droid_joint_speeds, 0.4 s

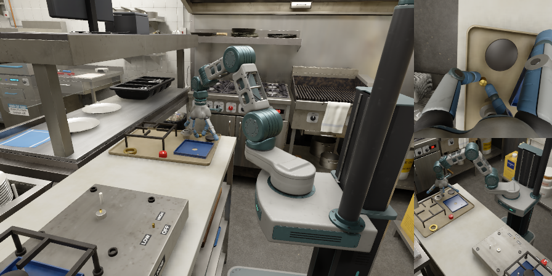R joints 51 -4 26 98 0 56 -95, 437 -427 922, 0 0 -100, 68 73 0, 21, tips 0 -20 157, 124 0 138, 0 20 157, -124 0 138. Torso joints 583. Base. Camera 268 750 1400, 10 -92 -39, -99 -12 2

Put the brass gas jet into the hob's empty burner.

[0.00, 0.00, 0.00, 0.00, 0.00, 0.00, 0.00, 1.00, 0.000, 0.008, -0.002, 0.000, 0.000, 0.000, 0.000, -0.005, -0.002, 0.000, 0.000, 0.000, 0.000, 0.000, 0.000, 0.000]
